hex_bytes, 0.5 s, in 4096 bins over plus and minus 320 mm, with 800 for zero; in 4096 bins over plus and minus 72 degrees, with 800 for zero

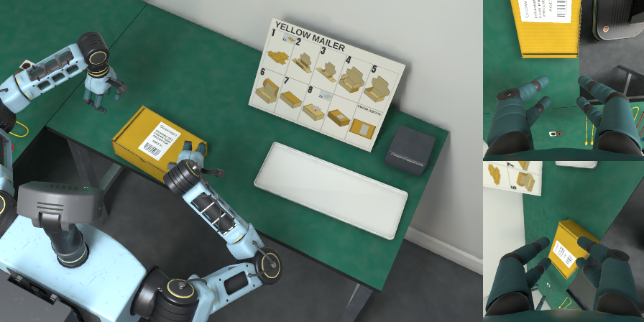R -65 1472 880, 9 74 67, -10 67 -73, 39, tips 18 -28 131, 19 28 131, -19 28 131, -19 -28 131. L -326 1487 1082, 0 100 -1, -55 0 -83, 41, tips 19 28 131, 19 -29 131, -19 -28 131, -19 28 131. Base. Camera 1692, 4 86 51, 100 -4 0

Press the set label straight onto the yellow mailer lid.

done
